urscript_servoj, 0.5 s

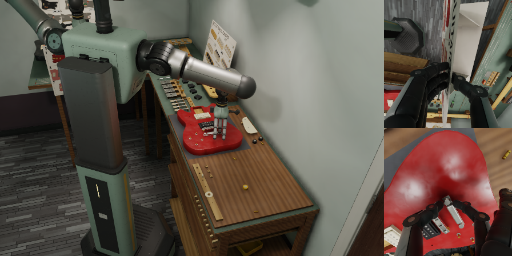R joints 25 75 -48 110 -78 -20 -76, 350 -433 81, -7 -2 -100, -97 -23 7, 17, tips 0 -18 144, 23 97 133, 0 17 146, -23 97 134. L joints 157 63 -147 118 -84 21 -3, 433 413 402, 6 5 -100, 72 69 8, 0, tips 0 9 144, 23 -6 146, 0 -6 146, -23 -6 146. Torso joints 870. Base. Camera -1059 -747 1122, 77 26 -59, 33 -94 2
servoj([0.4348, 1.3069, -0.8301, 1.9120, -1.3608, -0.3420, -1.3303]) # right
rq_move(221) # right
set_thumb([0.000, -0.018, 0.144]) # right
set_index([0.023, 0.097, 0.133]) # right
set_middle([0.000, 0.017, 0.146]) # right
set_ring([-0.023, 0.097, 0.134]) # right
servoj([2.7475, 1.0932, -2.5604, 2.0659, -1.4654, 0.3728, -0.0513]) # left
rq_move(255) # left
set_thumb([0.000, 0.009, 0.144]) # left
set_index([0.023, -0.006, 0.146]) # left
set_middle([0.000, -0.006, 0.146]) # left
set_ring([-0.023, -0.006, 0.146]) # left
set_torso([0.870])
set_base([0.000, 0.000, 0.0000])

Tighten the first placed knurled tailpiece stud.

servoj([0.4342, 1.3192, -0.8252, 1.9282, -1.3595, -0.3389, -1.3132]) # right
rq_move(211) # right
set_thumb([0.000, -0.021, 0.145]) # right
set_index([0.023, 0.103, 0.129]) # right
set_middle([0.000, 0.019, 0.147]) # right
set_ring([-0.023, 0.103, 0.129]) # right
servoj([2.7501, 1.0935, -2.5596, 2.0683, -1.4671, 0.3719, -0.0498]) # left
set_thumb([0.000, -0.013, 0.131]) # left
set_index([0.023, 0.008, 0.138]) # left
set_middle([0.000, 0.009, 0.138]) # left
set_ring([-0.023, 0.008, 0.139]) # left
set_base([0.000, 0.000, -0.0001])
